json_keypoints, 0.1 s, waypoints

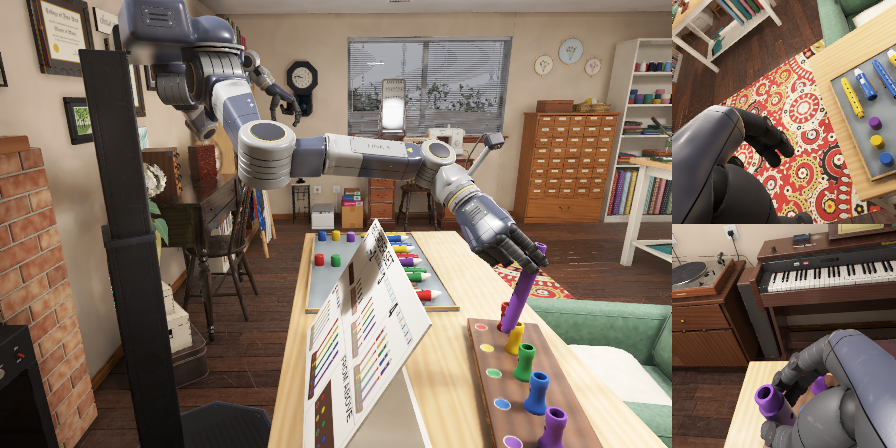R 419 -761 249, 57 -44 -69, -64 -77 -4, 17, tips 16 28 124, 24 59 126, 6 61 125, -10 43 56, -22 42 51. L 444 248 428, 0 0 -100, -94 34 0, 50, tips 15 -14 124, 24 -80 126, 6 -79 125, -10 -40 66, -21 -39 60. Base. Camera -167 -1124 496, 49 82 -29, 86 -51 -1
{"right": {"points": [351.1, -708.1, 332.8, 431.2, -746.6, 250.1, 407.8, -774.9, 248.8], "thumb": [15.5, 27.9, 124.3], "index": [24.0, 58.7, 126.0], "middle": [6.2, 60.6, 125.1], "ring": [-9.9, 43.0, 56.1], "little": [-22.0, 42.1, 50.9]}, "left": {"points": [443.3, 247.5, 547.8, 410.7, 259.5, 427.8, 476.4, 235.7, 427.9], "thumb": [15.2, -14.4, 124.1], "index": [24.1, -79.7, 125.8], "middle": [6.4, -78.9, 125.4], "ring": [-9.9, -40.2, 66.4], "little": [-21.0, -38.8, 59.9]}, "base": [0.0, 0.0, 0.000]}

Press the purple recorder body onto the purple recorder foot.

{"right": {"points": [299.9, -813.8, 338.9, 374.9, -850.0, 251.8, 360.9, -868.4, 250.4], "thumb": [18.2, 53.9, 115.3], "index": [21.2, 44.4, 120.7], "middle": [5.1, 49.2, 120.1], "ring": [-10.0, 43.2, 56.0], "little": [-21.6, 42.1, 50.8]}, "left": {"points": [443.9, 246.1, 547.8, 411.0, 259.5, 428.0, 476.2, 235.5, 427.5], "thumb": [15.4, -14.7, 124.1], "middle": [6.4, -78.7, 125.3], "ring": [-10.0, -40.0, 65.9], "little": [-20.8, -38.7, 60.0]}, "base": [-0.1, 0.1, 0.001]}
